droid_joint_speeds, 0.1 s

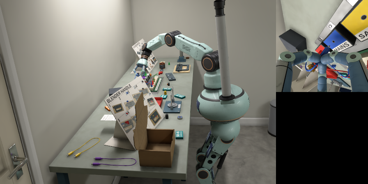R joints 42 62 49 40 83 122, 555 -313 963, 23 58 -78, -96 2 -27, 2, tips 0 -11 133, 6 3 130, -8 5 133. Torso joints 306. Base. Camera 72 1810 1629, 22 -91 -34, -98 -20 -9

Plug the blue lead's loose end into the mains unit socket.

[0.01, 0.05, -0.03, 0.00, -0.01, -0.01, 1.00, 0.000, 0.000, 0.000, 0.000, 0.000, 0.000, 0.000, 0.000, 0.000, 0.000, 0.000, 0.000, 0.00]
